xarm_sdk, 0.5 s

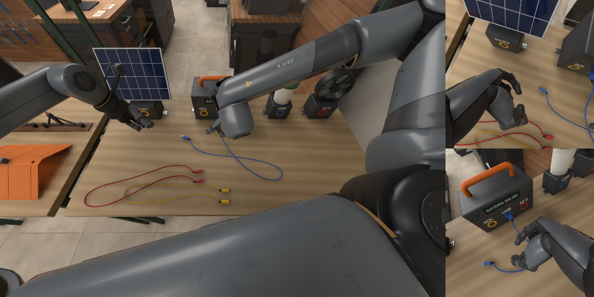R 464 -66 111, 34 61 -72, 47 -77 -43, 12, tips 17 27 123, 25 66 125, 6 44 75, -13 41 66. L 510 143 135, -40 -61 -69, -67 -32 67, 11, tips 17 -27 108, 26 -66 109, 6 -44 75, -13 -40 67. Base. Head -14 58. Camera 117 -16 546, 51 -13 -85, -24 -97 0
right.set_servo_cartesian([464.0, -65.7, 111.1, -149.1, -33.4, 13.2])
right.set_gripper_position(104)
right.move_thumb(17.2, 26.7, 123.4)
right.move_index(25.2, 65.8, 124.8)
right.move_middle(5.6, 44.0, 74.8)
right.move_ring(-13.1, 40.6, 66.5)
left.set_servo_cartesian([510.2, 143.3, 134.7, 135.6, -16.0, -49.1])
left.set_gripper_position(96)
left.move_thumb(17.3, -27.4, 107.5)
left.move_index(25.7, -65.8, 108.6)
left.move_middle(5.6, -43.7, 74.6)
left.move_ring(-13.1, -40.2, 66.6)
base.move(0.0, 0.0, 0.0)
head.move(-14.0, 58.3)

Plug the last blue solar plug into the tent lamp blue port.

right.set_servo_cartesian([491.4, 3.4, 61.8, -160.1, -37.4, 22.9])
right.move_thumb(17.2, 26.8, 123.4)
right.move_index(25.1, 66.1, 124.7)
right.move_middle(5.6, 43.8, 74.4)
right.move_ring(-13.2, 40.6, 66.6)
left.set_servo_cartesian([510.1, 143.2, 135.3, 135.5, -16.0, -49.1])
left.set_gripper_position(93)
left.move_thumb(16.8, -27.2, 107.5)
left.move_index(25.4, -66.0, 108.6)
left.move_middle(5.6, -43.7, 74.7)
left.move_ring(-13.1, -40.2, 66.7)
